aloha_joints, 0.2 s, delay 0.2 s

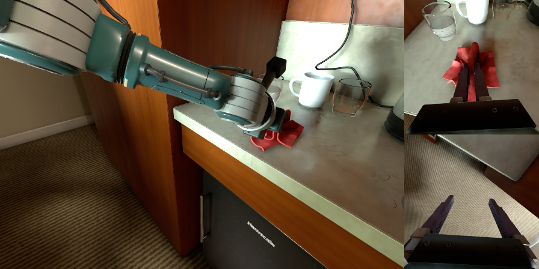R joints 79 6 -75 81 -103 101 51, 348 7 941, 1 2 -100, 37 -93 -1, 80. L joints 51 37 -78 67 0 -40 -92, 551 288 818, 81 20 -55, 24 -97 0, 10. Torso joints 545. Camera 157 70 1053, 54 66 -53, 77 -64 0
[0.884, 0.654, -1.359, 1.167, 0.001, -0.705, -1.613, 0.13, 1.384, 0.099, -1.301, 1.419, -1.799, 1.767, 0.890, 1.00, 0.545]

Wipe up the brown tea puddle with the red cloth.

[0.900, 0.532, -1.393, 1.180, -0.012, -0.720, -1.662, 0.07, 1.384, 0.102, -1.301, 1.425, -1.798, 1.768, 0.892, 1.00, 0.545]
